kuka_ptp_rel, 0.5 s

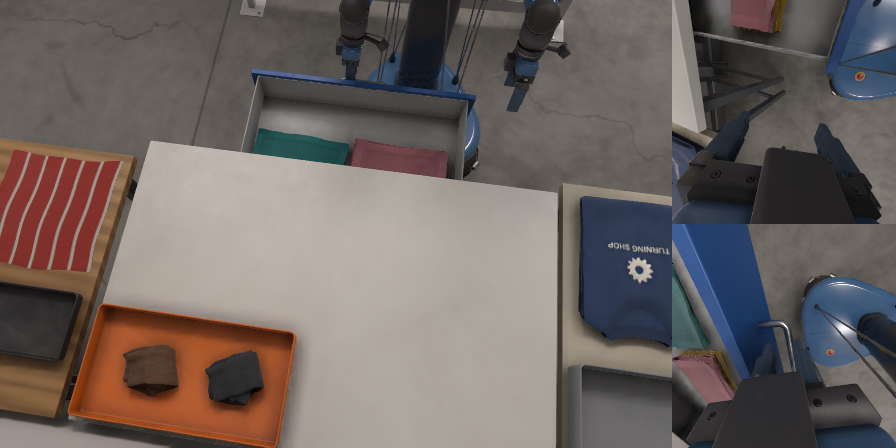R joints 10 -40 124 2 -73 80, 226 -233 781, 19 0 -98, -98 0 -19, 28. L joints -2 -29 139 -1 -92 -88, 314 210 896, 30 0 -95, -95 0 -30, 94. Torso joints 707. Base. Camera 1115 -135 2039, -31 -6 -95, -14 99 -1

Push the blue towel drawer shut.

R: PTP_REL {A1 0.00, A2 1.56, A3 -7.48, A4 0.08, A5 5.92, A6 -0.24}
